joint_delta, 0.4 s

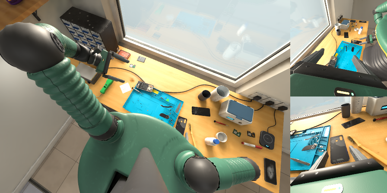R joints 67 111 -7 139 124 98 -60, 244 -197 27, 82 5 -57, 6 -100 0, 82. L joints 48 17 -2 122 46 77 20, 370 283 372, 31 -72 -62, -95 -21 -22, 110. Torso joints 709. Camera 83 23 920, 33 15 -93, 41 -91 0

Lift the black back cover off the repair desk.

R502511502479503492508500
